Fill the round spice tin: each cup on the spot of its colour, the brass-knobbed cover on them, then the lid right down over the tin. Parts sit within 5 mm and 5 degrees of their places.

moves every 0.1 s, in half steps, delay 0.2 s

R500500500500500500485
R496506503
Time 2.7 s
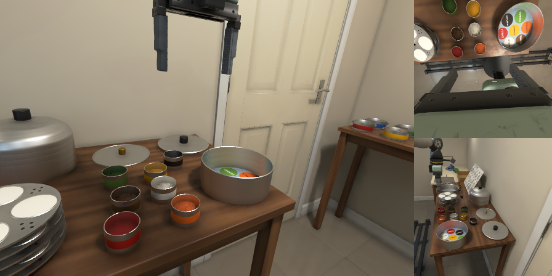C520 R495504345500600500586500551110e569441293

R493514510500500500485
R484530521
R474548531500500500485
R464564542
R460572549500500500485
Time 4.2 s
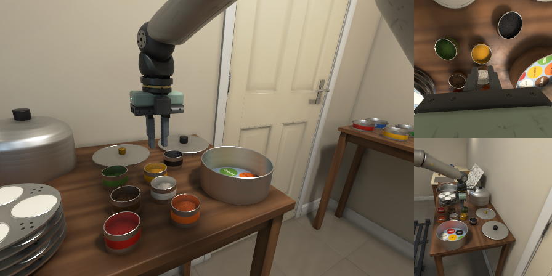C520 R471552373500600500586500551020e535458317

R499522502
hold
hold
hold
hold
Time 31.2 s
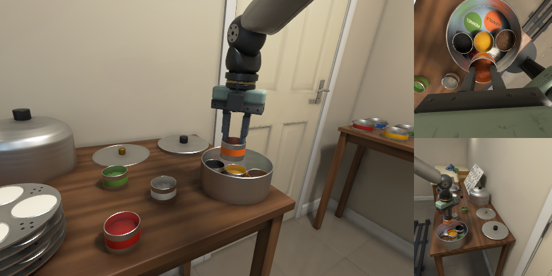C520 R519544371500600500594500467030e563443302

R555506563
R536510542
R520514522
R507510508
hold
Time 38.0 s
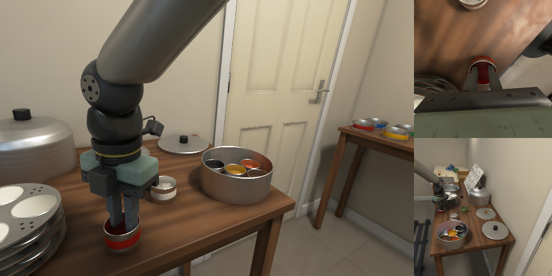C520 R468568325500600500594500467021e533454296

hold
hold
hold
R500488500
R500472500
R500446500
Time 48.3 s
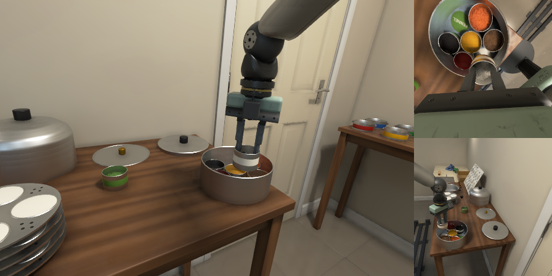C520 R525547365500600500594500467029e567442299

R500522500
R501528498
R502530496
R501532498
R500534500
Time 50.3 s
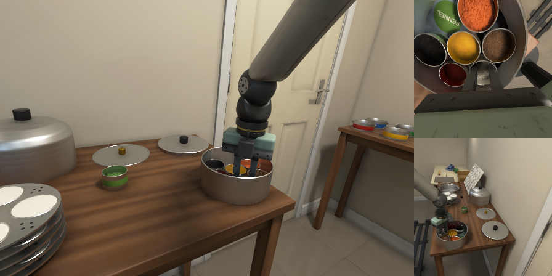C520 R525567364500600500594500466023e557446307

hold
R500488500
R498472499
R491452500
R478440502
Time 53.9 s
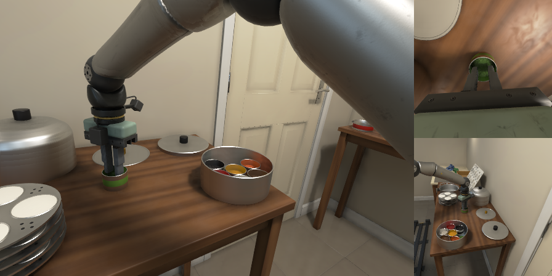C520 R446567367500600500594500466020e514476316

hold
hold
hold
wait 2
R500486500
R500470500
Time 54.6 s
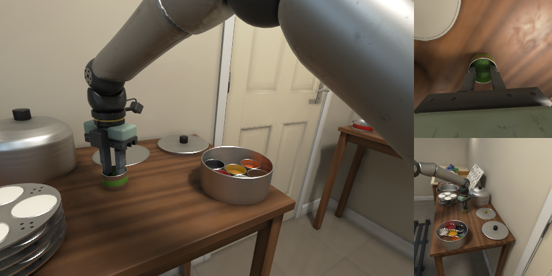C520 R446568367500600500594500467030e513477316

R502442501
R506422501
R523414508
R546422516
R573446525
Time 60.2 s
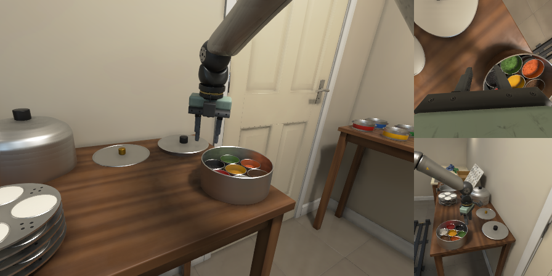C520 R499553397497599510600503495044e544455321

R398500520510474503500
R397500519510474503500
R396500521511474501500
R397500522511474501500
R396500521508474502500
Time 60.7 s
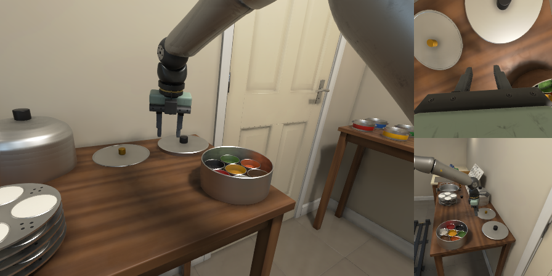C520 R470553403493598517598504520044e531466326

R397500519508474502500
R401506520510476503500
R409516517510476503500
R433536514508478502500
R460552511508482502500
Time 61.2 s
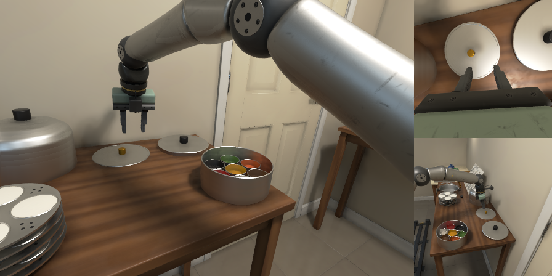C520 R443554408487596523590502544044e518484334

R481546506506486501500
R493532501504492502500
R500514500
hold
R500500500
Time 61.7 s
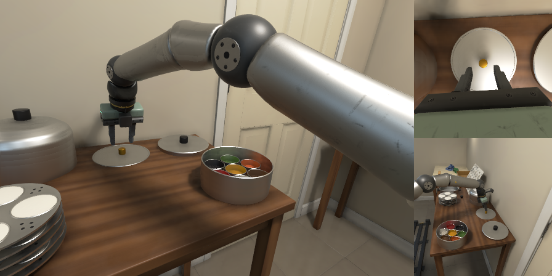C520 R435564410483595526583500555044e512495337

hold
R499502502
R496516507
R493530512
R492536511
R494532508500498500500
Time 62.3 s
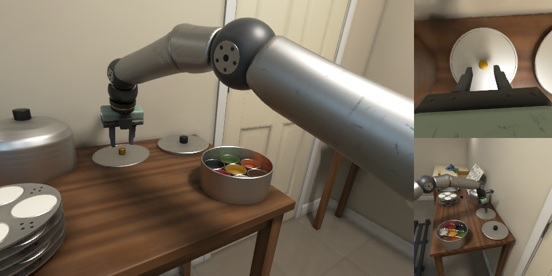C520 R434567411483595526584500555044e512496337

R494524506
R497514505
R499508502
R500502500
hold
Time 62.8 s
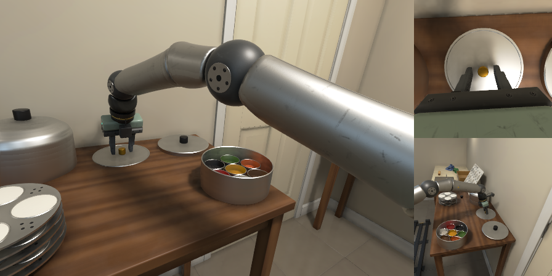C520 R433573413483595525583500556044e510503340

R500500500500500500460
R500500500500500500460
R500500500500500500460
R500500500500500500490
R500500500500500500490
R500500500500500500490
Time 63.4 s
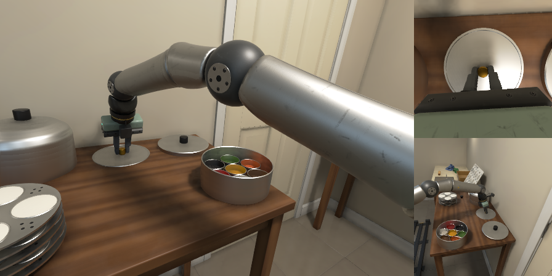C520 R433574413483595525583500556021e510503340

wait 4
R500488500
R500472500
R500446500
R504426497
R520416493
R537418486
R562440477
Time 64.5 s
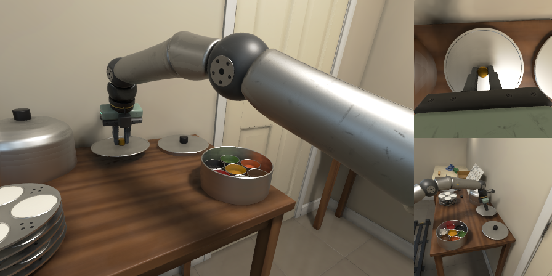C520 R433563413483595525583500556021e512499339

R582466469
R594484464
R597496463
R599500463e558426456
R599500463
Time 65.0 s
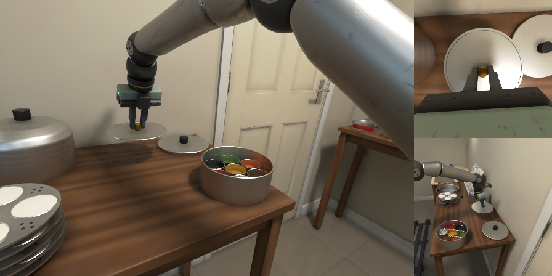C520 R451549406482595526583501556021e525473330

R596502461
R598502462
R597500463
R597500463
R597500463
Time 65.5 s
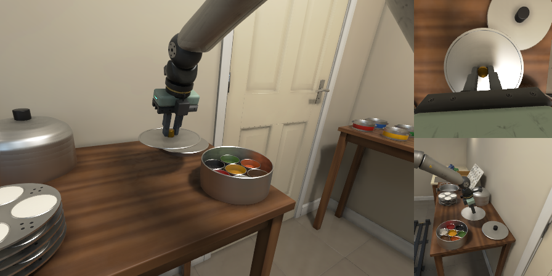C520 R478549396482595526583501556021e542455319

R597500463
R595500462
R595500462
R589502466
R577506471
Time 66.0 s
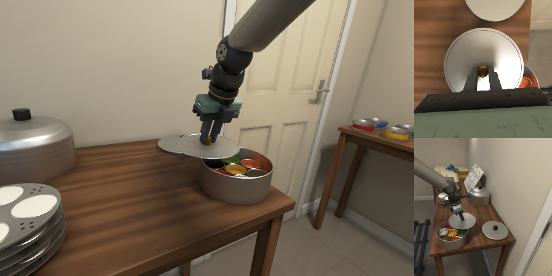C520 R505550386482595526583501556021e559445308

R551512482
R525514491
R511510497
hold
hold
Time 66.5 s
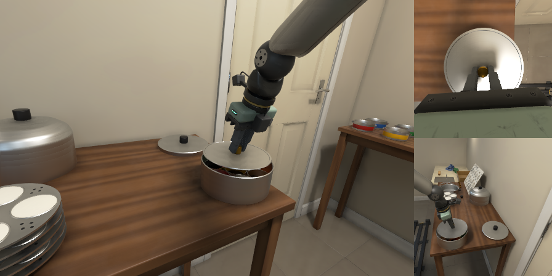C520 R522552379482595525583500556021e569442302

hold
R498508499
R498516499
R500520500
R500522500
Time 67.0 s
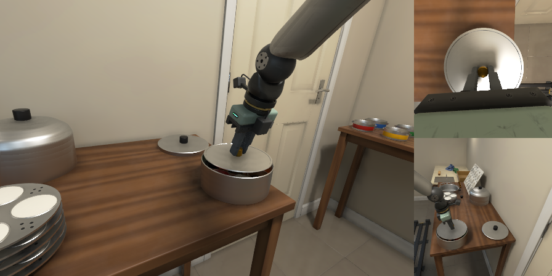C520 R522553379483595525583500556021e569442302

R500526500
R500530500
R500524500
R500518500
R500508500
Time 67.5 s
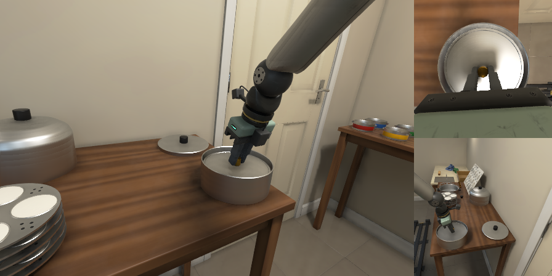C520 R522560379483595525583500556021e566443306

R500504500500500500523
hold
hold
hold
hold
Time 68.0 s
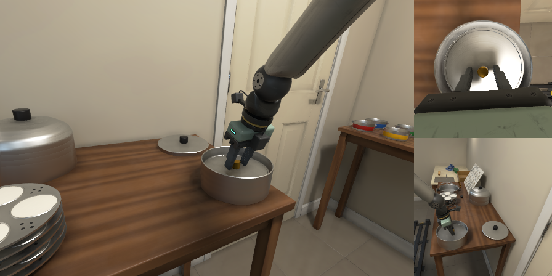C520 R522562379483595525583500556044e565444307

hold
R499488502
R496474507
R484460525498500499500
R468456547497500496511
R454470568496500495500
R445486582495500497500
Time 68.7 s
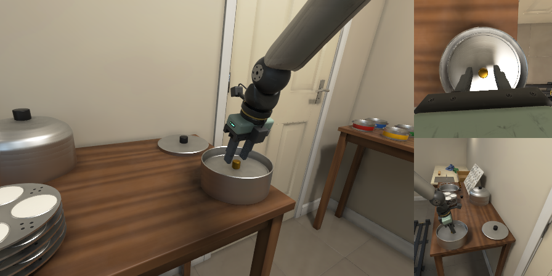C520 R520557381483595525583500556044e565444306

R441496589496500498500
R441498589496500498500
R441500589496500498500
R441502589496500498500
R441502589496500498500
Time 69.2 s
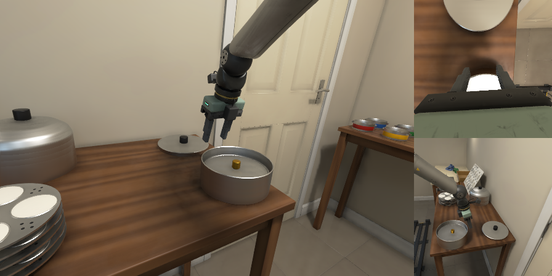C520 R506552403486597521583500556055e553452322

R440502590496500498500
R440500590496500498500
R442502587499500497500
R452520572499500497500
R464536555498500499500
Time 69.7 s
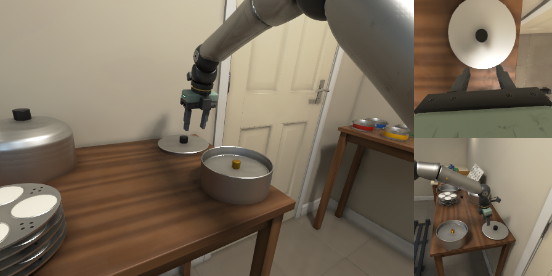C520 R490553428489598516583500556055e539472342

R479538532
R492530511
R498512504
R499506502500500500500
R500500500
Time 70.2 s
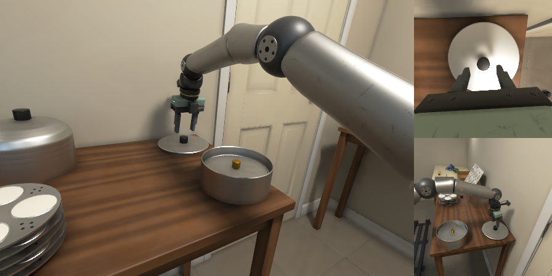C520 R481561440490598515583500556055e533491354

hold
R500502500
R499516502
R498530504
R497536505
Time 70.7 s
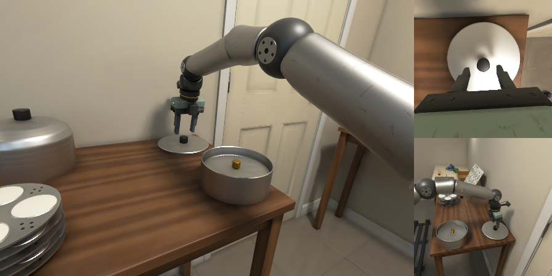C520 R481562440490598515583500556055e533491354

R497532505
R497524505
R498516504
hold
hold
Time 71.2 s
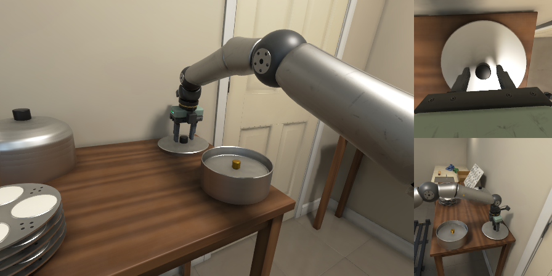C520 R481570441490598514583500556055e532496356

R500500500500500500460
R500500500500500500460
R500500500500500500460
R500500500500500500490
R500500500500500500490
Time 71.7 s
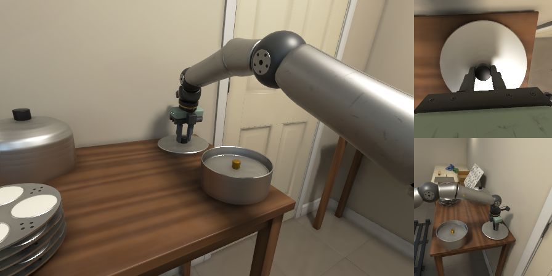C520 R481571441490598515583500556031e532496356

R500500500500500500490
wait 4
R500488500
R500472500
R501444498
R503422495
R512410482
R523418465
R538440441
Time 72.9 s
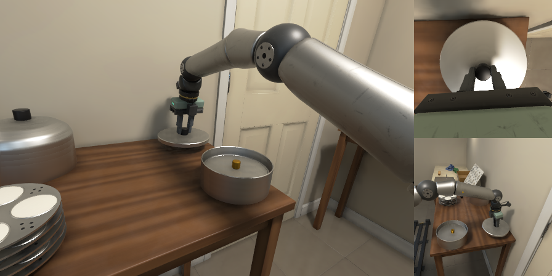C520 R481560441490598515583500556031e533492355

R551468423e531398426
R558486413
R559496411
R559500411
R557500410
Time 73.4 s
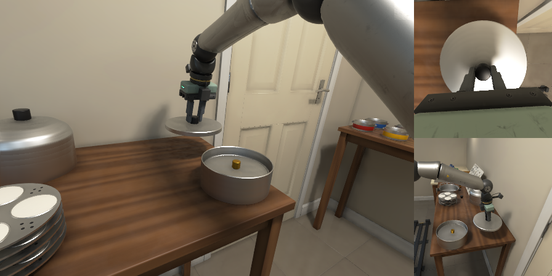C520 R492547424490598515583500556031e541468338

R559500411
R559500411
R559500411
R558500413
R554502420
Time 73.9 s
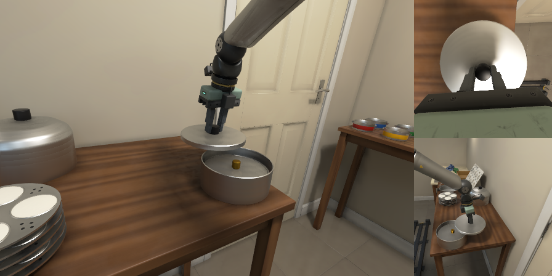C520 R508547400490598515583500556031e554451319

R547504430
R530510453
R516514475
R506510489
R502502496
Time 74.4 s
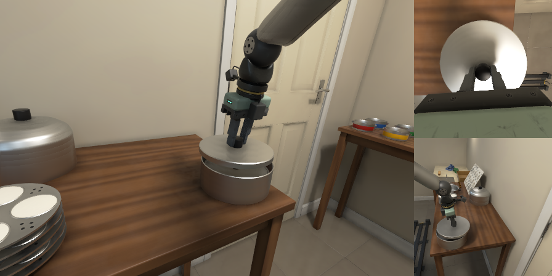C520 R521548380490598515583500556031e566443304

hold
hold
R499506502
R499512502
R500512500
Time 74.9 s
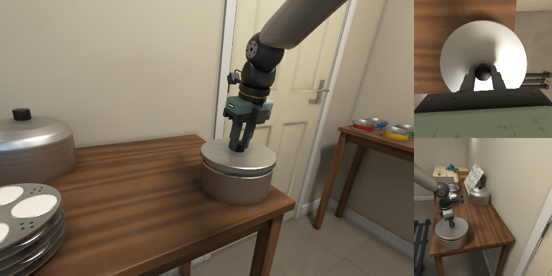C520 R522549378490598515583500556031e567443304

R501512498
R500512500
R500510500
R500510500
R500512500
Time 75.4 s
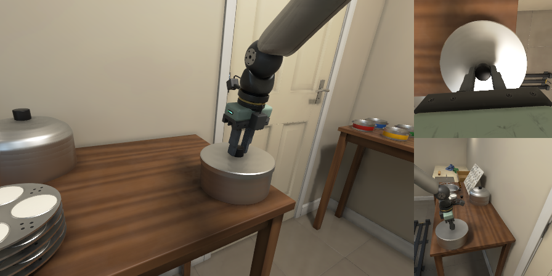C520 R522553379490598515583500556031e565444306

R500512500
R500512500
R500512500
R500512500
hold
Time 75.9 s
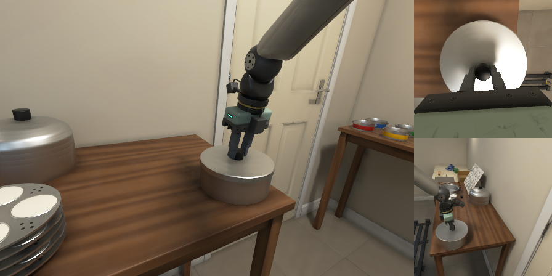C520 R522555378490598515583500556031e564444307

hold
R500508500
R500504500500500500529
R500502500
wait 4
R500498500500500500517
R501486498
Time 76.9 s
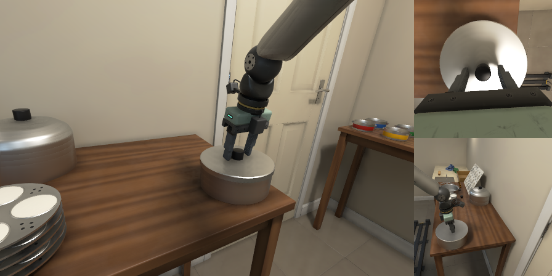C520 R522555379490598515583500556060e564444307

R503468495500500500517
R508438489
R511414483500500500516
R514404478
R512410477
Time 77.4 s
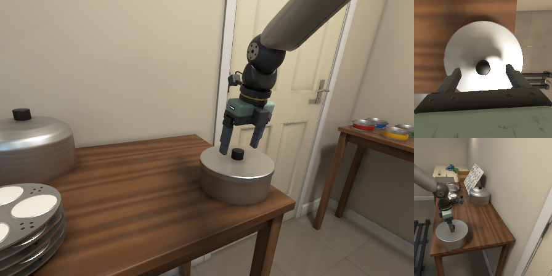C520 R523548377490598515583500555094e568443302

R509432482
R506458489
R503482495
hold
hold
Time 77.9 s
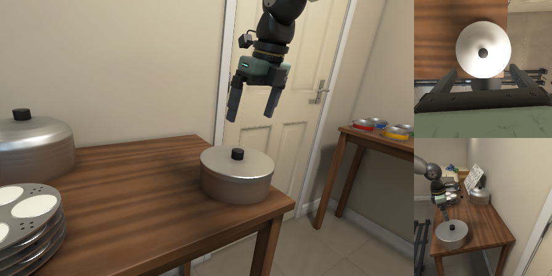C520 R526527372490598515583500556110e578440292

hold
hold
hold
hold
hold
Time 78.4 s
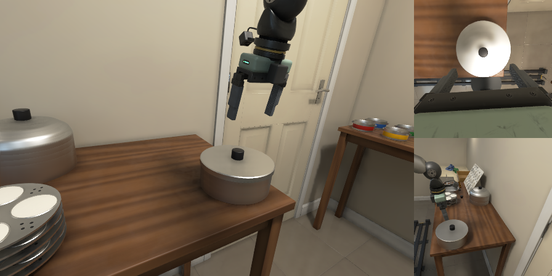C520 R526527372490598515583500556110e578440291

hold
hold
hold
hold
hold
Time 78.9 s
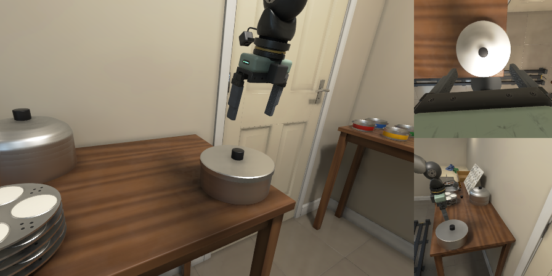C520 R526527372490598515583500556110e578440291

done
